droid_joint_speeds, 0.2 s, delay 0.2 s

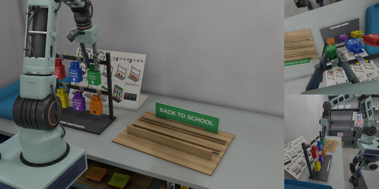R joints -13 18 8 95 -6 57 20, 531 166 306, 19 2 -98, -5 100 1, 34. Torso joints 428. Base. Camera -540 -628 780, 81 41 -43, 45 -89 -1

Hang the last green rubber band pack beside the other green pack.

[0.00, 0.00, 0.00, 0.00, 0.00, 0.00, 0.00, 0.63, 0.000, 0.000, 0.000, 0.00]
